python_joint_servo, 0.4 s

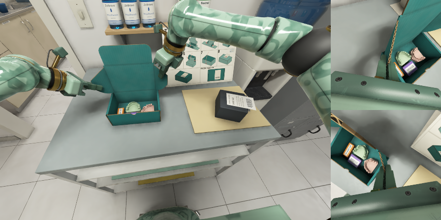R joints 111 25 -89 85 117 -88 41, 614 -55 177, 26 27 -93, 72 -69 0, 3. L joints 83 59 -67 106 98 -60 16, 609 208 146, 52 -52 -68, -70 -71 1, 3. Torso joints 226. Base. Head -8 50. Camera 192 -11 455, 64 -9 -77, -14 -99 0
right.servo_j([1.932, 0.436, -1.551, 1.487, 2.037, -1.529, 0.709])
right.gripper.move(0.003)
left.servo_j([1.447, 1.031, -1.166, 1.856, 1.715, -1.044, 0.282])
left.gripper.move(0.003)
torso.move(0.226)
base.move(0.000, 0.000, 0.000)
head.move(-0.139, 0.871)

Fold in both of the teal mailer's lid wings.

right.servo_j([2.041, 0.364, -1.691, 1.580, 1.934, -1.523, 1.319])
left.servo_j([1.470, 0.969, -1.239, 2.097, 1.224, -1.288, 1.191])
head.move(-0.138, 0.871)
